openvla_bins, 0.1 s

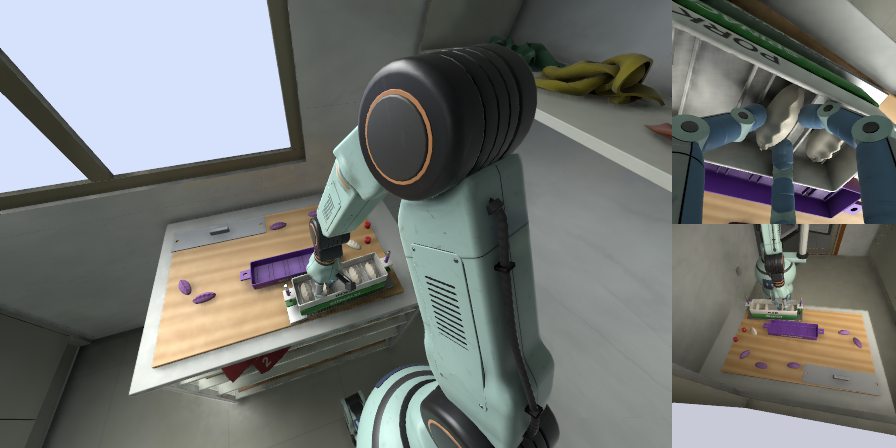R -42 181 697, -11 66 74, -94 17 -28, 28, tips 0 -24 146, 19 10 145, -18 9 146. Base. Camera 1552, 0 -65 -76

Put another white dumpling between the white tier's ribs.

128 128 128 128 128 128 50 128 128 128 128 129 128 128 128 128 128 128 128
